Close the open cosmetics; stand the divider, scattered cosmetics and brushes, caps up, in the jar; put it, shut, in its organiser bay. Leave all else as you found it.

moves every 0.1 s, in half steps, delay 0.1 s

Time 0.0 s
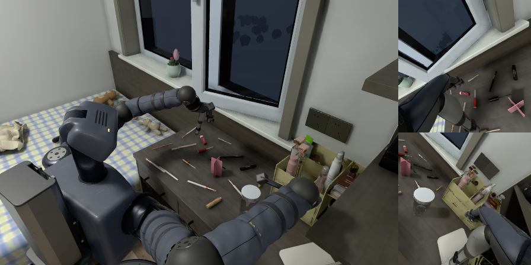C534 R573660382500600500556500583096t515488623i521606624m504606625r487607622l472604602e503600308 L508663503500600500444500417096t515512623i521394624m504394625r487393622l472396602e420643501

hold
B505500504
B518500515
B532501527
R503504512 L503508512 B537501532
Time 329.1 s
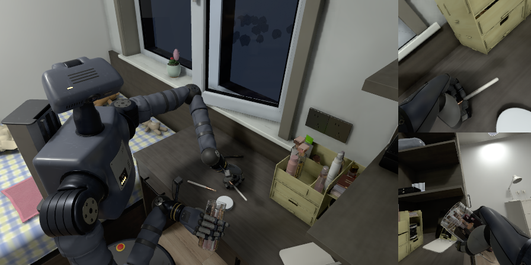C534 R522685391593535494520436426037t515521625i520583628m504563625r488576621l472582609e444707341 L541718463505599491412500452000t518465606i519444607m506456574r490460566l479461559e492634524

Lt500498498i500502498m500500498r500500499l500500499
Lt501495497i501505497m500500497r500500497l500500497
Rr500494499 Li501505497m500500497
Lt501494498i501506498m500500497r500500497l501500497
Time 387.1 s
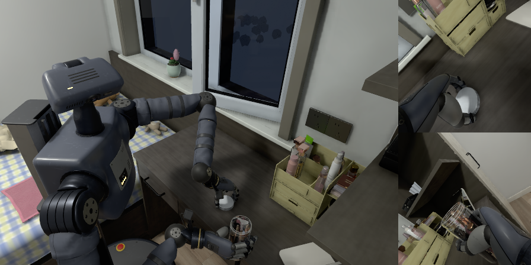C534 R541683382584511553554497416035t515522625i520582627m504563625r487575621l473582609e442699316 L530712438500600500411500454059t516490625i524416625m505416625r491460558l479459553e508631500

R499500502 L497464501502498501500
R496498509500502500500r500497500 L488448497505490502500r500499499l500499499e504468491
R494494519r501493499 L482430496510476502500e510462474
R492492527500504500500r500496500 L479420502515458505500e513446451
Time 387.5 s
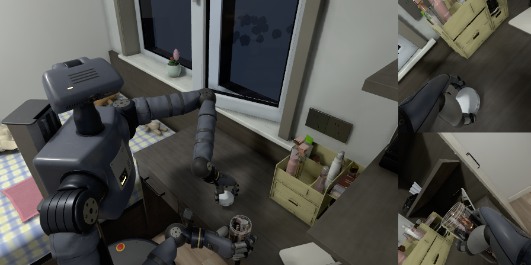C534 R540683383584510553553497415035t515522625i520582627m504563625r487578621l473582609e442699317 L529704438499600501413500451059t516490625i524416625m505416625r490459557l478459552e508627500

R491490535500506500500t500531493r500504501 L481416509521442507500t503447481r500499499e512420435
R487486547500508500500i500489500r500507501 L484414510524434511500e504404427
R485484557500512500500i500490500r500504500 L486414511521434512500e492402430
R483482567500514500500r500498499 L488412508517432512500e482404443
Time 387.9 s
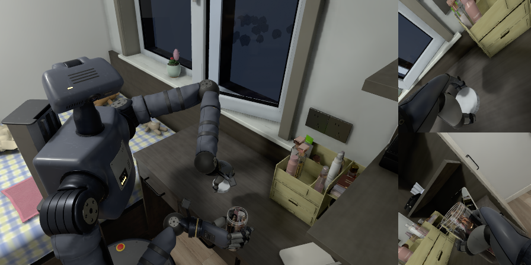C534 R538681391587510549550497413036t515522625i520582627m504563625r488578622l473582609e444703326 L524686440491599513438505421059t515490624i524416625m505416625r490458556l478458551e510611487

R481482575500516500500r500492499 L491412505512430512500e475412449
R481480575500516500500 L494410493507430510500e467414452
R481482571500514500500r500503501 L498408481501432503500e465424456
R483484561500512500500i500489500r500508501 L504408458496436489500e461430451
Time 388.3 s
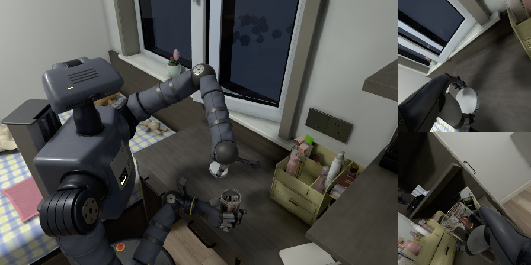C534 R535677406592510538539497408036t515522625i520581627m504563625r488573621l472582609e447708348 L522667440476596514485510402059t514490624i524416625m505416625r490458556l478458551e504591476

R486486551499508502500i500490500r500505500 L507416437493444477500e464444449
R489488539499506502500r500499500e513494543 L508444429494462469500e474464451
R491492529500504500500r500492499e521492527 L511474432495480467500e482480452
R495494522500502500500e521492516 L511500448497492477500e491492461
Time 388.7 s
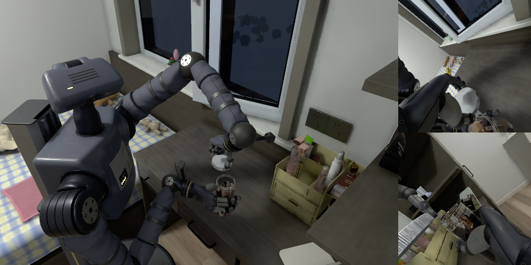C534 R532674417594511531532497405036t515522625i520581627m504563625r488578622l472582609e449708363 L523650428488599501526505404059t514490624i524416625m505416625r490458556l478458551e497578466

R496494518500502500500r500503500e518492513 L506512468499498488500e495498472
R499496513i501489500r500508500l500492501e511494509 L502512486
Ri501490500r500505500l500493501e503498503
Rr500496500 L499500502498502499500
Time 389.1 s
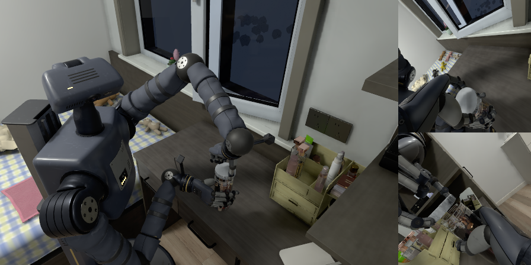C534 R531673421595510530530496405036t515522625i520581627m504563625r488577621l472582609e453706365 L525651419500600500530500405059t514490624i524416625m505416625r490458556l478458551e496577459

Rt500532492r500493499
L500498500500500500500
Rr500504501
Ri500490500r500507501l501492501
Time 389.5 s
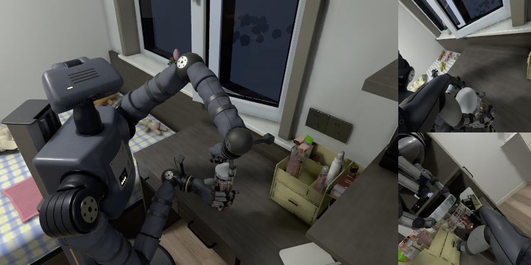C534 R531673421595510530530496405035t515522625i520581627m504563625r488573620l472582609e453706365 L526650419500600499530499404059t514490624i524416625m505416625r490458556l478458551e496577459

Rr500504501l501493501
Rr500497500
Rr500492499
Rr500498499 Lt506447482r500499500
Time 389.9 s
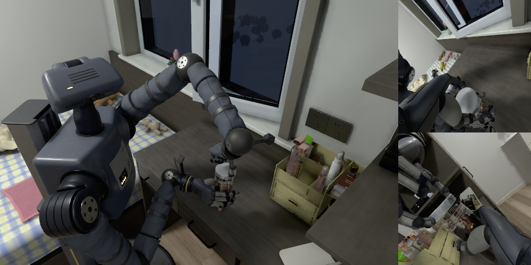C534 R531673421595510530530496405035t515522625i520581627m504563625r488578622l472582609e453706365 L526651419500600500530500405059t514490624i524416625m505416625r490458556l478458551e496577459

Rr500504500 L496504498
L495508498e494494493
L495510498498500499500e493492492
Rr500496500 L495510498e494496495
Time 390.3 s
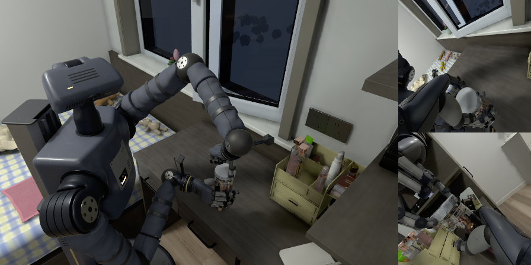C534 R531673421595510530530497405035t515522625i520581627m504563625r488578621l472582609e453706365 L525652419500600499530500405059t515490624i524416625m505416625r490457556l478458551e495577458

Rr500493499 L496512498e498500495
Rr500497500 L500512500e501502494
Rr500504500 L500512500e502502496
L498510499e502502496
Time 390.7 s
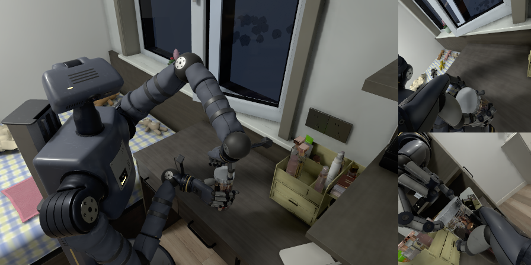C534 R531673421595510530530496405035t515522625i520581627m504563625r488573621l472582609e453706365 L525654419500600499530499405059t515490624i524416625m505416625r490457556l478458551e495577457

L498506499
Rr500498500 L499502502500502500500
Rr500494499e509498495 L500500500500512500500e505504509
R500500500502496501500r500496500e517496488 L500500500500526500500e511510518
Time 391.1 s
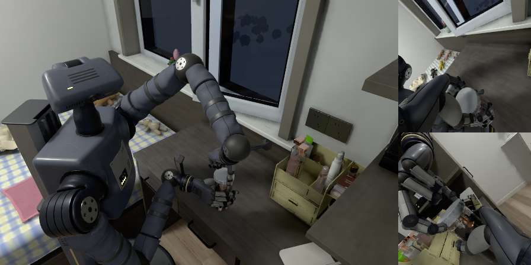C534 R531673421595510530530496405035t515522625i520581627m504563625r488577621l472583609e453706365 L524656419500600499529499404059t515491624i524417625m505416625r490457556l478458551e495577457

R500500500502492501500r500504501e516496479 L499500502500550500500e510506526
R498500499502490501500e516496474 L497500501501570498500
R497498501500488500500 L497500501499580497500
R498498499499488502500r500498499 L497500501499584497500t502446481m501528492e497492545
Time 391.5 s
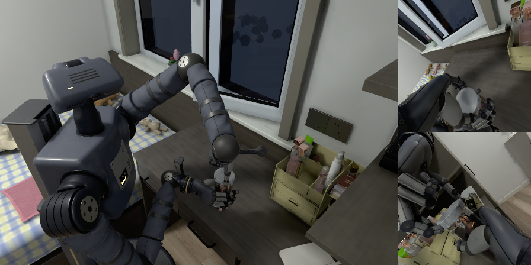C534 R531674422593510534535497406035t515522625i520581627m504563625r488578622l472583609e456705361 L524656419500600499494499400059t517491625i524417625m505417625r490457556l478458551e496577461

R498498499501488503500r500494499 L497500501501584498500
R499500502502488501500 L499500502500582500500
R500500500502488501500r500503501 L499500502500582500500
R498498499500486500500 L497500501501582498500
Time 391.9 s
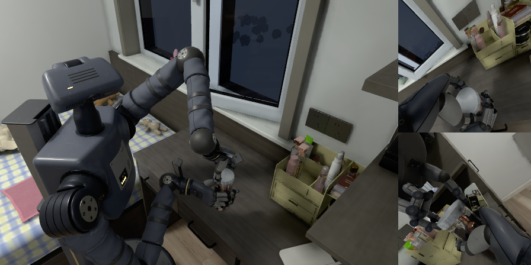C534 R530673422590510543544497410035t515522625i520581627m504563625r488574621l472583609e456705356 L524656419500600498431499428059t517491625i524417625m506416625r490457556l478458551e495576476

R498498499500486500500 L497500503499582497500e488504574
R500500500502488501500r500500499 L497500503498582499500
R500500500501488503500r500496499 L498500504501582498500
R500500500499488502500 L498500504501584498500e488530589
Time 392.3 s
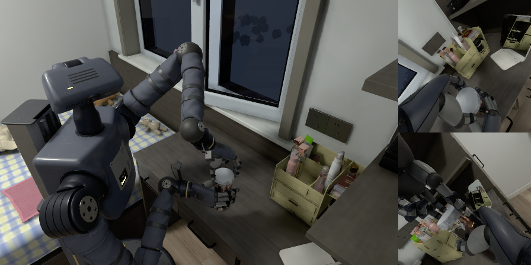C534 R530673423585510551552497414035t515522625i520581627m504563625r488578621l472583609e457705351 L524656419500600498402500482059t517491625i524417625m506416625r490457556l478458551e493579493

R501500498500488500500r500499500 L498500504500584500500
R499500497502488501500r500503501 L498502504500582500500
R500500500501486503500 L498500504498582499500t501447481e483544576
R501500498501486503500 L498500504498582499500
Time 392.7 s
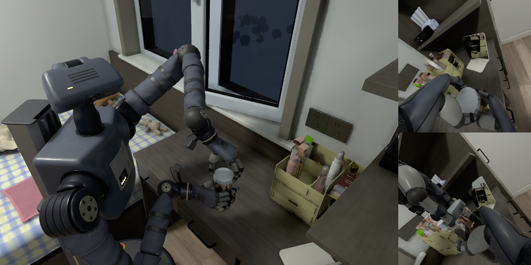C534 R530673423581511557558496419035t515522625i520581627m504563625r487576621l472583609e457705348 L524656419500600499407501536059t517491625i524417625m506416625r490457556l478458551e491586506

R502498496502488501500r500499499 L500500504500580500500
R502500496502490501500 L500500504500576500500
R500500496502488501500 L501502503500576500500e514568528
R500500496502488501500 L501502503500578500500
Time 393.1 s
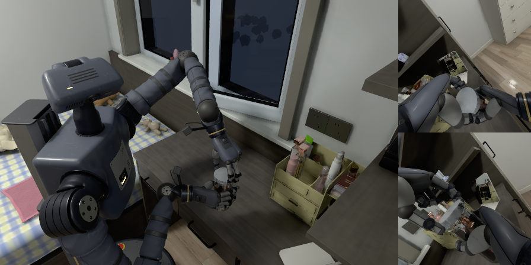C534 R529673424576511564565497424035t515522625i520581627m504563625r488577621l472583609e457704343 L524656419500600499444501583059t514490624i525416625m506415626r490457556l478458551e490595517

R500500496502488501500 L503500503500580500500
R500500496502488501500 L503500503500582500500
R500500496500488500500 L501500503502584501500
R500500496500488500500 L501500503502584501500
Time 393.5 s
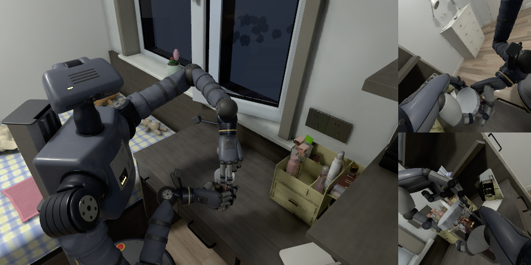C534 R529673425570511571571497430035t515522625i520581627m504563625r488576621l472583609e458703339 L524656419501600498501502600059t514490624i525416625m506415626r490457556l478458551e496610517

R498500495500488500500e509486467 L502500501502582501500e540524446
R497500497502488501500 L502500501502582501500
R497498497502486501500 L502500501503584499500
R497500497500486500500 L502500501503584499500e535506424
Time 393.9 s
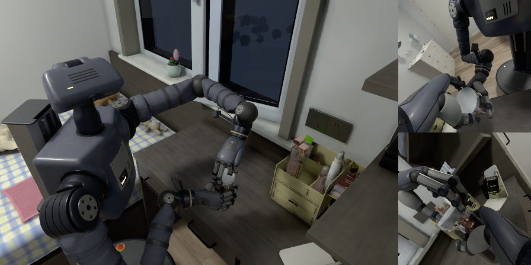C534 R529673425563511576577497436035t515522625i520581627m504563625r488576621l472582609e460700333 L524656419500600498559502580059t513490624i524417625m506415626r490457556l478458551e504617506

R499498497500488500500 L502498501503584499500t506447482m500530491e526486424
R497500497500488500500 L502500501503582499500
R497500497500488500500 L500498500503582499500e519492425
R499498497500488500500 L501498498502582496500e514486430
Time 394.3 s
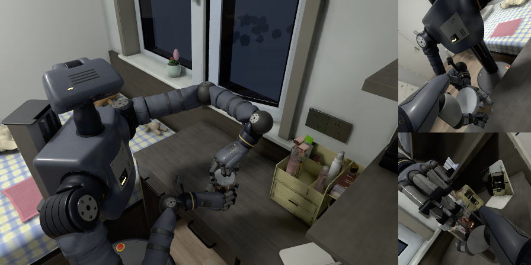C534 R528673425556511582583497444035t515522625i520581627m504563625r488576621l472583609e461698328 L524656419499600498595501530059t513490624i524417626m506415626r490457556l478458551e510617490

R498500499499488502500 L501500498502582496500e503458435
R496500498501488503500 L498500499502582496500e496440441
R496498498502488501500 L498498499502584496500e487430446
R498498499500486500500 L498498499501584498500e481428450
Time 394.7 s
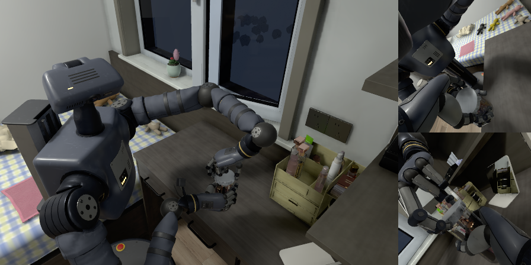C534 R528673425549511587587497451035t515522625i520581627m504563625r488576621l472583609e462695324 L525657419500600499595500468059t517491625i524417625m505416625r490457556l478458551e511609476

R498500499500488500500 L499500502501568498500e483448464
R496500498502490501500 L501500503501546498500t494445481i498530494m502525492e489470482
L501500503501526498500
R498500499 Lt488445481
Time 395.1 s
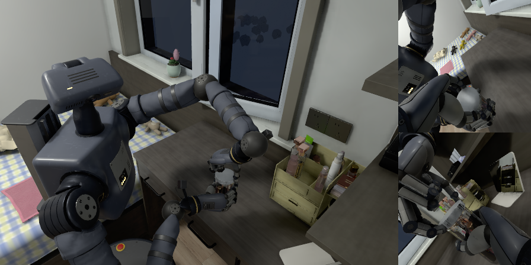C534 R527673425544511589590497456035t516522625i520581627m504563625r488576621l472582609e463693321 L524656419499600499570500428058t528491624i521417625m504420625r490457556l478458551e508598468

Lt485445481i500529494m503523493
Rt498531493i501490501l501494500
Lt483445480
hold
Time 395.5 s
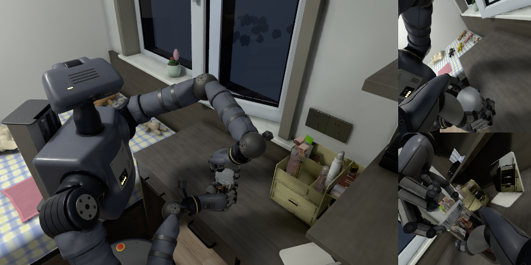C534 R527673425544511589590497456036t516522625i520582627m504563625r488576621l473582609e463694321 L525656419500600500568500427058t528491624i521417625m504420625r490457556l478458551e508598468

hold
Rt498533491m500491497l501497501
hold
Rl501495501
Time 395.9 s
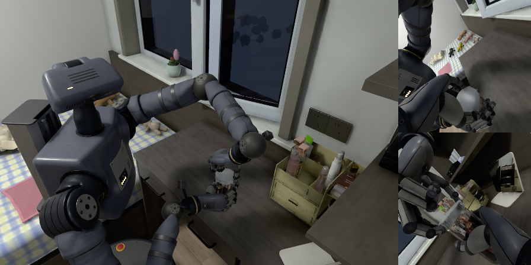C534 R527673425545511589589497455038t516521626i521585628m504563625r488576621l473581609e463694321 L525656419500600500568500427058t526491624i521417625m504419625r490457556l478458551e508598468

Rt498529493i500488500m500492497
Rt499513498i500494500m500496499l500497500
Rt500499500i500501500m500501500l500501500 Lt485445480i501529494
Rt500499500i500503501m500502500r500502500l500503500
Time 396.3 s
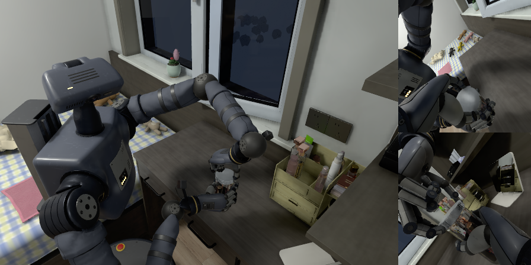C534 R527673425545511589589497455038t516521626i520584627m504563625r488576621l473582609e462694321 L525656419500600500568500427059t524491625i521417625m504419625r490457556l478458551e508598468

Rt500499500i500504501m500503500r500504500l500502500 L498498499t494446480i499528494m501527492
Rt500501500i500502501m500503500r500505500l501501500 Lt504448483i497526495m499530492
Rt500491499i500507499m500514500r500510500l499509499 Lt511449484m498531491
Rt500483498i500510497m500527500r500515501l499513497 Lt516450485m497531491
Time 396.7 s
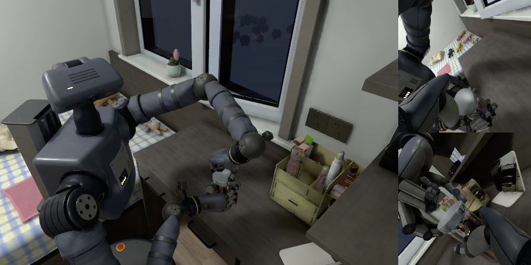C534 R527673425543511590590497457052t516513626i521593628m504567625r488580621l473585609e463693320 L525657419500600500567500426056t498488622i527419625m510414626r490457556l478458551e508598468

Rt500483498i500513496m500524500 Lt519450485
Rt499490499i501513496 Lt522449485i494524495
Rt500499500i501511496 Lt522449484
Rt500503501i500503499l500499500 L501494503498496499500
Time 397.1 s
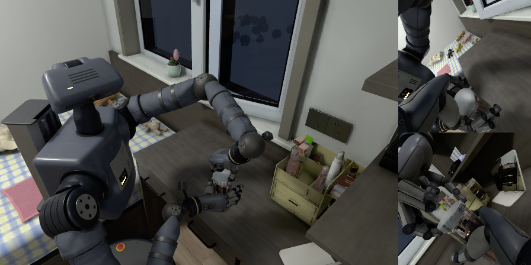C534 R527673425542511590591498458090t515496624i521607624m504594626r487595622l472598606e463693319 L525656419500600500566500425057t503489623i527419626m510414626r490457556l478458551e508598468

Ri500498501 L500488504498490499500t517447482i494527494m496530491
Rt500502500i500496501l500498501 L502482505500484500500e495488506
L503476508500480500500e493482506
L501462507500468500500e489476510
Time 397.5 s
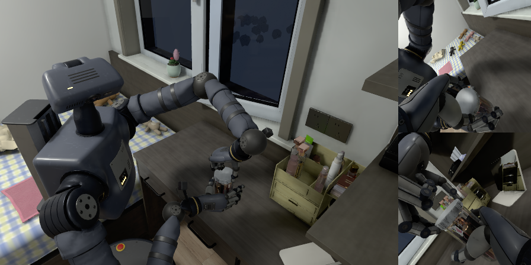C534 R527673425542511590591498458087t515499625i521606624m504594626r487595622l473597606e463693319 L525654420500600499571499430059t514491624i525418626m507416625r490457556l478458551e508597469

Ri500499501 L499446506499454502500e487472514
Ri500497502 L500432504499444502500e485470518
Ri500495501 L499428502500440500500e484470521
Ri500493501 L497428501500438500500e483472523
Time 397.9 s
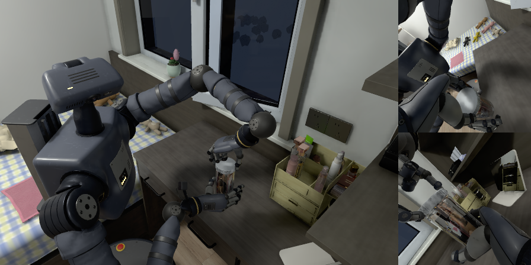C534 R527673425542511590591498458085t515499624i521603625m504594626r487595622l473596607e463693319 L525641421500600499592500462059t516491624i524418626m507417625r490457556l478458551e504589473

Ri500496500 L499426502499436502500
Ri500499498 L508432501499440502500e494492528
L522446501500446500500e503510521
Ri500499498 L531464499500444500500e504514520
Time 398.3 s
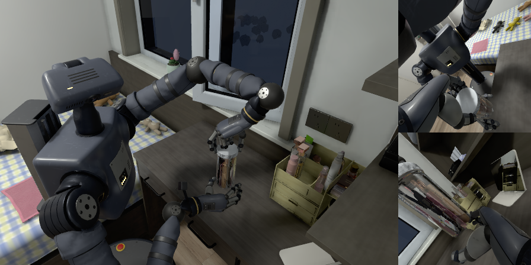C534 R527673425542511590591498458080t515499624i521595627m504594626r487595622l473596607e463693319 L526628421500600499600500502059t516491624i524417626m507417625r490457556l478458551e502586477

L536480499500440500500e504514524
L536488499500438500500e502516529
L535492500500436500500e507526534
L537494501500436500500e505526537
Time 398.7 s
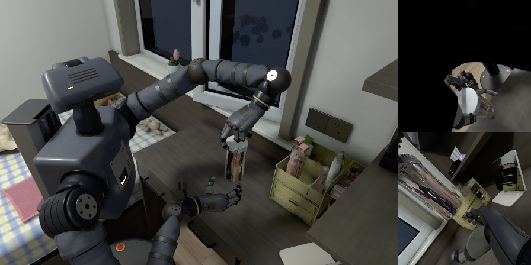C534 R527673425542511590591498458080t515499624i521594625m504594626r487595622l473596607e463693319 L533622421500600499589500546059t516491624i524417626m507417625r490457556l478458551e503590482

L539496502500436500500e499516537
L538498499501436498500e497514536
L536496499501436498500e497518536
L538498499498436499500
